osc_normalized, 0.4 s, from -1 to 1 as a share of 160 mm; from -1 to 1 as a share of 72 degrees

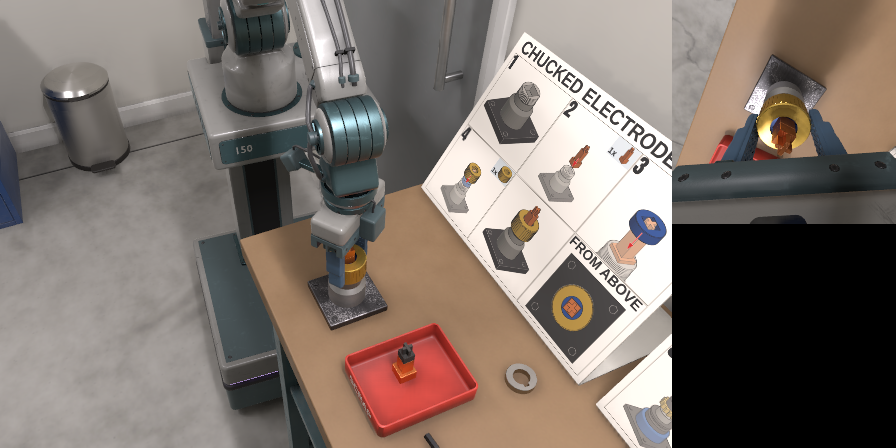R 604 0 81, 1 0 -100, -65 76 0, 53. Base. Camera 1122 -185 712, -67 22 -71, 31 95 -1

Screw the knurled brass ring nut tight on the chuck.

[-0.002, -0.002, -0.002, 0.003, 0.002, -0.619, 0.33, 0.000, 0.000, 0.000]
